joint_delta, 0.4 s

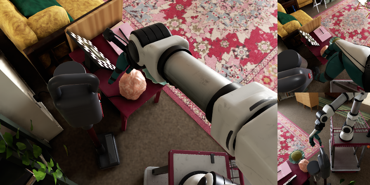R joints 114 -9 57 124 10 38 57, 572 -432 1098, 46 24 -85, -28 -87 -40, 61, tips 15 9 125, 21 85 126, 4 85 125, -12 85 122. Camera 532 -116 1662, -4 -41 -91, -100 -4 7

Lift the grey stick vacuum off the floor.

R372487350472697521206501t500500500i500500500m500500500r500500500
